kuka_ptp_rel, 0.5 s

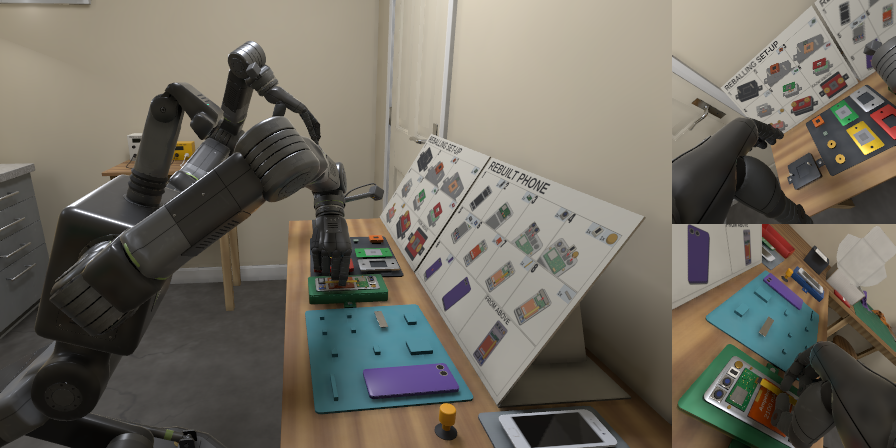R joints 148 1 -116 89 -60 109 -15, 495 -53 29, 0 -5 -100, -4 -100 5, 0, tips 18 35 106, 19 54 108, 6 45 63, -10 43 56, -22 42 51. L joints 160 61 -76 107 103 -111 49, 419 291 271, 0 0 -100, -100 0 0, 96, tips 15 12 123, 21 -106 124, 4 -106 125, -13 -107 122, -28 -104 102. Torso joints 74. Base. Camera 387 -841 419, 12 94 -31, 99 -13 0

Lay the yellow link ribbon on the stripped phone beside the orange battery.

R: PTP_REL {A1 -0.38, A2 0.01, A3 -0.26, A4 0.00, A5 0.03, A6 -0.09, A7 0.55}
